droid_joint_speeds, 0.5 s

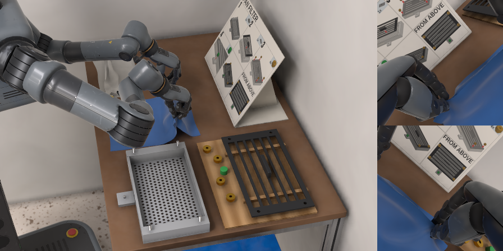R joints 51 60 -83 121 21 -70 97, 523 -124 94, -1 1 -100, 99 -12 -1, 0, tips 17 38 125, 24 52 125, 6 51 125, -14 43 56. L joints 19 15 -37 103 8 -74 26, 565 38 93, 0 1 -100, -94 34 0, 0, tips 17 -40 124, 24 -54 125, 6 -52 125, -13 -47 121. Torso joints 757. Base. Camera -52 -1447 1307, 32 68 -66, 90 -43 -1

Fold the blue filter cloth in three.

[-0.14, 0.07, -0.13, 0.54, -0.28, -0.41, 0.25, 1.00, 0.000, 0.000, 0.000, 0.000, 0.000, 0.000, 0.000, 0.000, 0.000, 0.000, 0.000, 0.000, -0.49, 0.18, -0.10, 0.69, -0.20, -0.19, 0.05, 1.00, 0.000, 0.000, 0.000, 0.000, 0.000, 0.000, 0.000, 0.000, 0.000, 0.000, 0.000, 0.000, -0.001, 0.000, 0.000, 0.000]
